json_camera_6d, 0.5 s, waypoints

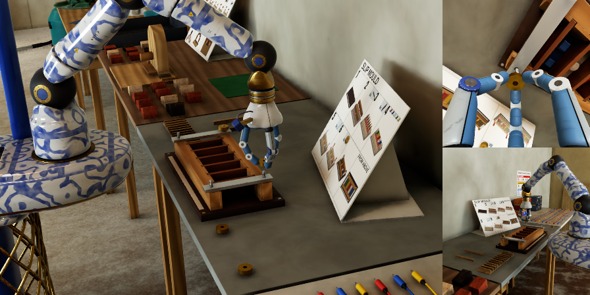R 103 28 1699, 6 93 37, -31 -34 89, 23, tips 0 -21 146, 17 9 146, -17 9 145. Base. Camera 1638, -7 -93 -37
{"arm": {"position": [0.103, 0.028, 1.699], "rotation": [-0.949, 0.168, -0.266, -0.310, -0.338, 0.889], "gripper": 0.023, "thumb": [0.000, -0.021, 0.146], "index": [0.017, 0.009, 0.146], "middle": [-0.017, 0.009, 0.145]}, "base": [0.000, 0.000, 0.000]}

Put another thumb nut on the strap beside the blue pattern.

{"arm": {"position": [0.102, 0.052, 1.708], "rotation": [-0.954, 0.163, -0.253, -0.295, -0.340, 0.893], "gripper": 0.007, "thumb": [0.000, -0.007, 0.140], "index": [0.006, 0.000, 0.140], "middle": [-0.006, 0.000, 0.139]}, "base": [0.000, 0.000, 0.000]}
